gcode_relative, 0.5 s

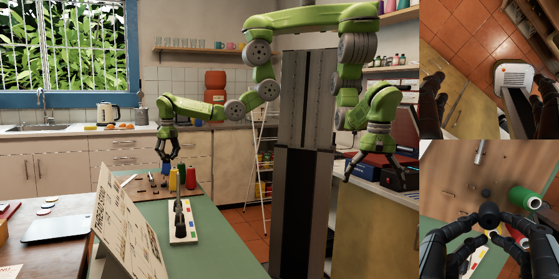R 289 -536 162, -1 0 -100, -92 39 1, 27, tips 18 -21 147, 18 22 147, -18 10 144, -18 -10 143. L 358 287 208, 0 0 -100, 0 -100 0, 126, tips 18 74 147, 18 -74 147, -18 -74 147, -18 74 147. Base. Camera 1312 240 484, -86 -47 -18, -48 88 1

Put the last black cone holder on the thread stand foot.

T1 G91 G1 X100.0 Y86.1 Z-3.4 A0.2 B0.4 C-22.0 S11.9
T1 M100 (thumb) 0.0 -1.3 0.4
T1 M100 (index) 0.0 1.9 1.0
T1 M100 (middle) 0.0 3.8 1.5
T1 M100 (ring) 0.0 -2.2 0.0
T2 G91 G1 X0.4 Y0.0 Z-0.1
